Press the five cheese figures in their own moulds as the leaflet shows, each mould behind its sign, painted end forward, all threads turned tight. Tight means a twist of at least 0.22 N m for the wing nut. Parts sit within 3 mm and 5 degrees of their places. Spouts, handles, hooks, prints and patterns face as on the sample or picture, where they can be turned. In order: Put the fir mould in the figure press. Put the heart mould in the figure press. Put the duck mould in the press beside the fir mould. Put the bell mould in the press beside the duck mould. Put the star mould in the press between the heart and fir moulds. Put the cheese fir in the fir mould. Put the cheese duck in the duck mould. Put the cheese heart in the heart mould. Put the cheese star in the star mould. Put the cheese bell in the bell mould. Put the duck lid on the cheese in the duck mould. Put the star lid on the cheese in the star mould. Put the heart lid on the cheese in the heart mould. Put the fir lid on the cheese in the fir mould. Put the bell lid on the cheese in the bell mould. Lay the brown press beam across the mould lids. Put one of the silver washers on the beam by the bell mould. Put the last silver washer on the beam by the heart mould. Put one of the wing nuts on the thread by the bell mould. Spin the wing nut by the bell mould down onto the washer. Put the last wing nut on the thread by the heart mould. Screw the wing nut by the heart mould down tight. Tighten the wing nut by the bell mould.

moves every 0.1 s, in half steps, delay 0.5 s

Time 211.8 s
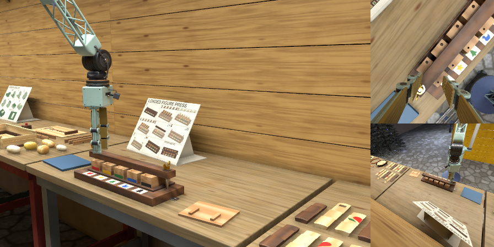C510 R416581607499600501484501401058e371415536

R462502527497482503500
R479502537499482502500
R501500542499482502500
R522500543499482502500
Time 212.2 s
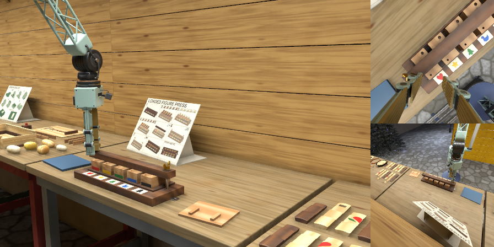C510 R408582602501600501498501400058e367410533

R543502537501482503500
R557500525502484501500
R563502515503484499500
R563502502503482499500
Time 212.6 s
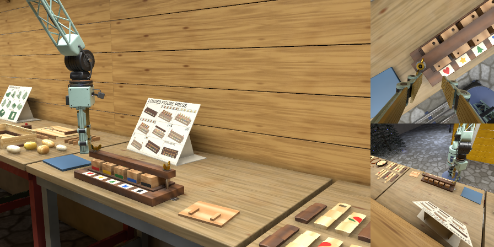C510 R401582608501600500511500401057e362411536

R553500484503482499500
R538500473503484499500
R516500463501484498500
R497500457501482498500
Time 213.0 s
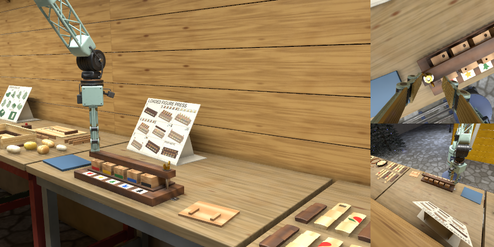C510 R411582616500600499525499403058e367417541

R477500459499482497500
R462500463499484497500
R452500476498484499500
R449500491497482501500
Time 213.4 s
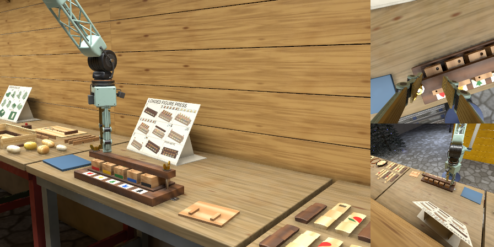C510 R421582612499600500537501407058e374419539

R455500508497482501500
R465502524497482501500
R485500539499482502500
R501502551499482502500
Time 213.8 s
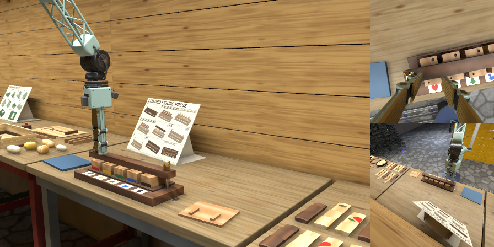C510 R415582604501600501549501413058e371413534

R520500553499482502500
R539502550502482501500
R551502543502484501500
R555500529503484499500
